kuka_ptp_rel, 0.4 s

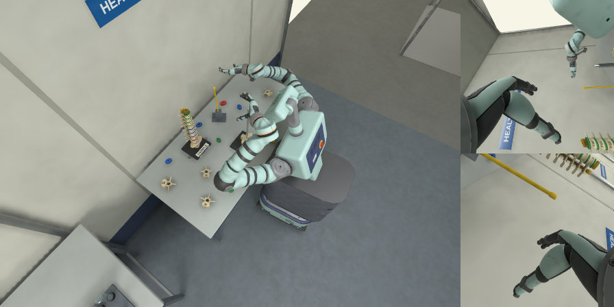R joints 79 65 -20 116 56 -80 -4, 690 -234 1022, 85 -43 -29, 48 87 13, 81, tips 13 -10 103, 18 89 104, 3 90 105. L joints 136 79 -18 116 132 -112 40, 384 161 1250, 83 -5 -56, -23 88 -42, 81, tips 13 10 103, 18 -89 104, 3 -90 105. Torso joints 63. Base. Camera 84 727 2056, 26 -39 -89, -87 -49 -4

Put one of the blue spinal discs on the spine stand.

R: PTP_REL {A1 5.92, A2 -1.34, A3 -5.29, A4 -0.14, A5 16.47, A6 -15.79, A7 11.26}
